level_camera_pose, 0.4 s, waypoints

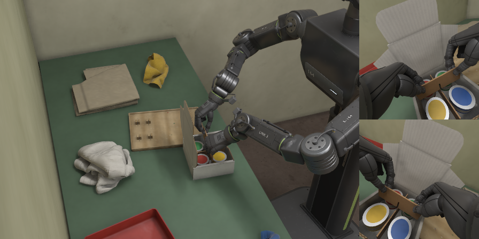R 90 1254 1335, 6 94 -33, -97 -2 -25, 0, tips 12 35 105, 19 47 105, 5 46 106, -9 36 47, -18 35 43. L 110 1253 1244, -8 93 35, 98 0 22, 0, tips 12 -35 105, 19 -46 106, 6 -46 106, -8 -34 51, -18 -33 46. Base. Camera 1371, 0 67 74, 100 0 0
R523813584506594467403498475000t500500500i500500500m500500500r500500500l500500500 L528813561492593535598500522000t500500500i500500500m500500500r500500500l500500500 B500500500

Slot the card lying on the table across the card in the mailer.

R523815584504594467404495474000t501513495i499494497m499493497 L528815561490593534598502522000t502486495i499506498m499508496r500499497l500499497
